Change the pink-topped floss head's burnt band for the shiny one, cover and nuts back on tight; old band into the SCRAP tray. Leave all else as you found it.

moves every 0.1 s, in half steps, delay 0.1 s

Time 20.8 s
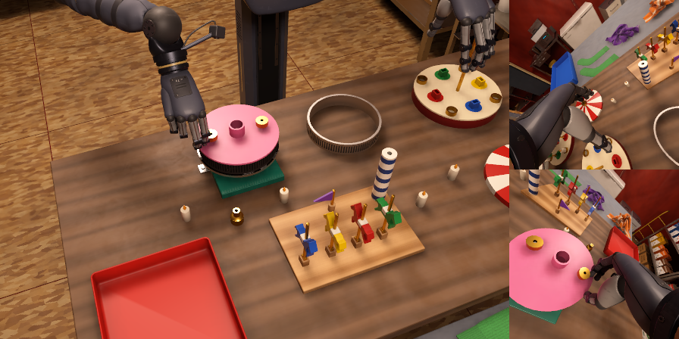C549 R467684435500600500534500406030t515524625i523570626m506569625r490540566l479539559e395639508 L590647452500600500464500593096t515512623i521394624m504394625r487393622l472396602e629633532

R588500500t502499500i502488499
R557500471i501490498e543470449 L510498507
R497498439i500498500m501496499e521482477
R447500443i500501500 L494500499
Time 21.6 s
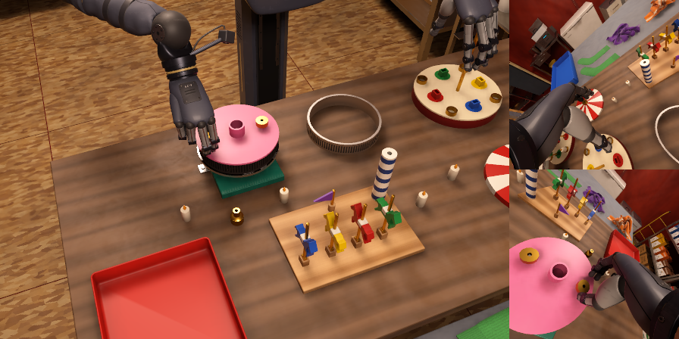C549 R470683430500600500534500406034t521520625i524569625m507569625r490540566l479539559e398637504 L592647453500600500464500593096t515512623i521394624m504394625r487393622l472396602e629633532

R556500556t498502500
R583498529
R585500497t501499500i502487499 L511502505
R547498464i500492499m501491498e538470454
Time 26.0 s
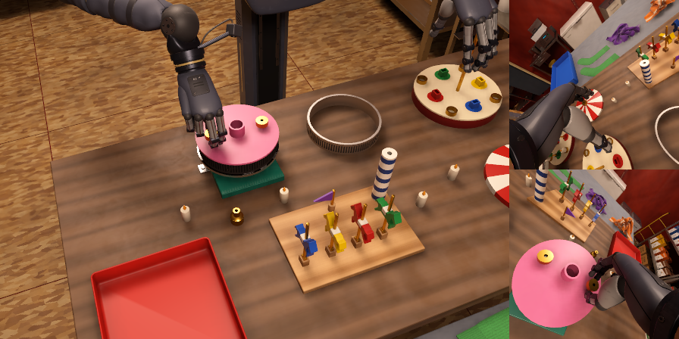C549 R475683434500600500535500406029t514525624i524569625m506569625r490540566l479539559e399636502 L592647452500600500464500593096t515512623i521394624m504394625r487393622l472396602e629633532

L500500500
hold
hold
Rt500505500i500497500m500496500
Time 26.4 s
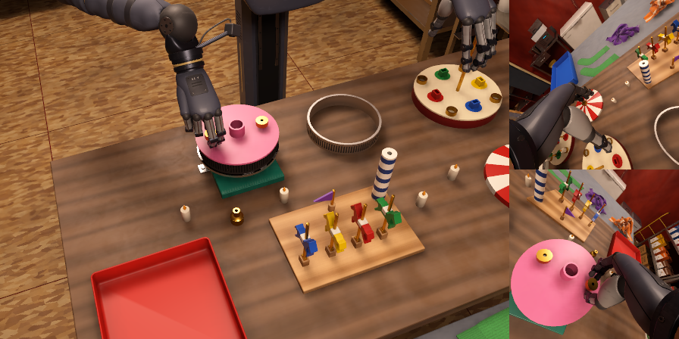C549 R475683434500600500535500406030t515524625i524569625m506569625r490540566l479539559e399636502 L591647452500600500464500593096t515512623i521394624m504394625r487393622l472396602e629633532

Rt500506500i500496500m500495500
Rt500506500i500496500m500495500
Rt500501500i500496500m500495500
Ri500496500m500500499
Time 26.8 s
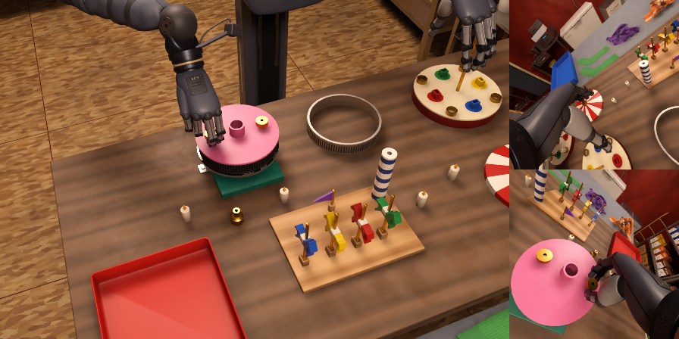C549 R474683434500600500535500406022t515528625i524566625m506565625r490540566l479539559e399636502 L591647452500600500464500593096t515512623i521394624m504394625r487393622l472396602e629633532

Ri500495500m500500499
Rt500508498i500499500m500497499
Rt501515496i499497498m500493498r500501498l500500498
Rr500500497
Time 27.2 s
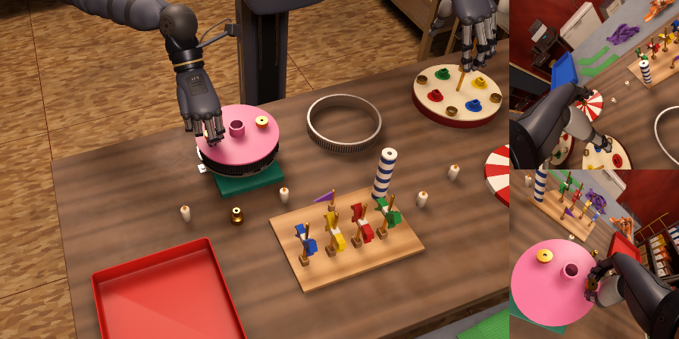C549 R475683434500600500535500406021t515527625i524563626m506564625r490540566l479539559e399636502 L591647452500600500464500593096t515512623i521394624m504394625r487393622l472396602e629633532

Rt502515496i499495498m500493498r500500497l501500497
Ri499494499r500500497
Rt502515496r500500497l501501498
Ri499493498m499492497r500500497l500500498
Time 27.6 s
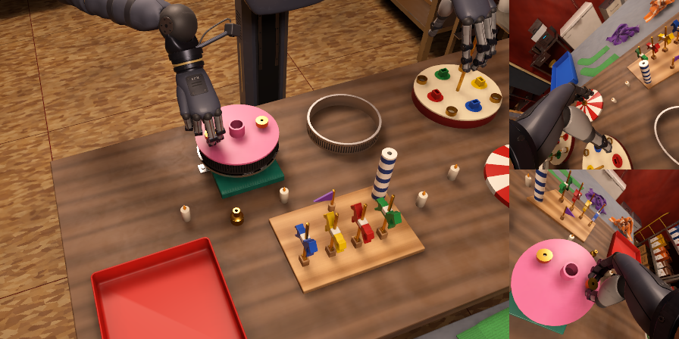C549 R474683434500600500535500406019t515530624i524564625m507564625r490540562l479539556e399637502 L591647452500600500464500593096t515512623i521394624m504394625r487393622l472396602e629633532

Rt501516496r500500497l500500498
R500500500500494500500t501516495l500500498
R500498500500488500500r500501497l500501498
R500496500500482500500t502517495m500492497l500501498
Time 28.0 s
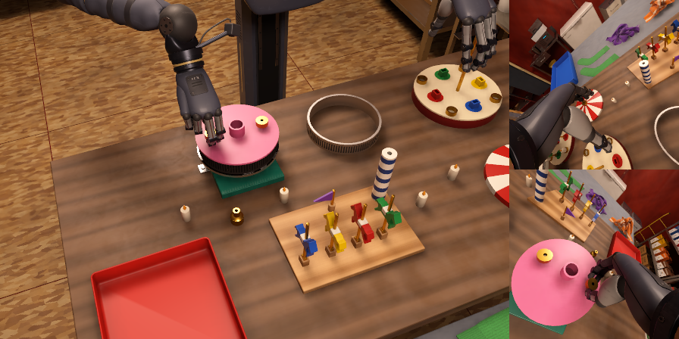C549 R474683434500600500536500407019t515529625i524564625m506563625r490540559l479540554e399637503 L591647452500600500464500593096t515512623i521394624m504394625r487393622l472396602e629633532

R502492501500476500500
R502488501500478500500r499501499l500501499
R500484500500484500500t501517495i499492498
R495480502t501518495r499502499l500501499
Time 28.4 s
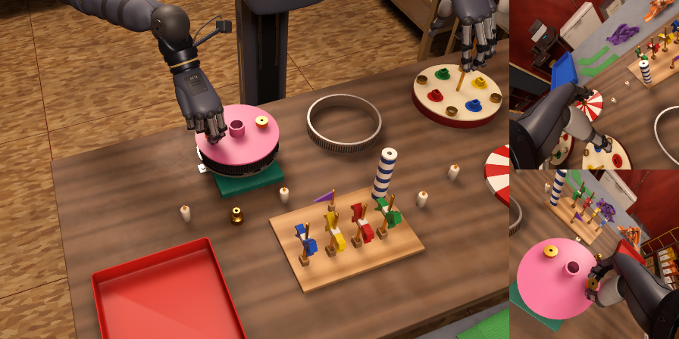C549 R474682434500600500550500413019t515530624i524564625m506563625r490541557l478541552e398637503 L591647452500600500464500593096t515512623i521394624m504394625r487393622l472396602e629633532

R483482508500500500500t501518494m500491496
R460492519500508500500
R440504530500514500500t501518494i499491497m500490496
R429520536500518500500t501519494
